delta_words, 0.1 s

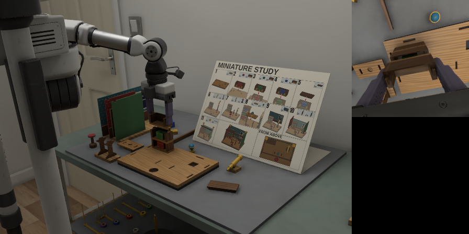R -79 406 1165, -1 100 0, 71 1 -70, 75. Base. Camera 543, -2 33 94, 100 7 0

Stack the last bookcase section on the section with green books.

R down 1 tipaway 0 close 10 B500500500
